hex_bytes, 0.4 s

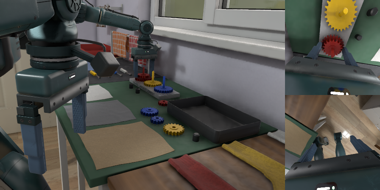R -118 197 346, 0 100 0, -23 0 -97, 110. L 14 280 1139, 0 100 0, -90 -1 -44, 67. Base. Camera 327, 1 32 95, 100 -3 0

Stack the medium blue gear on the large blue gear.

8008008008008008000008008017AD8008008005B6800800800
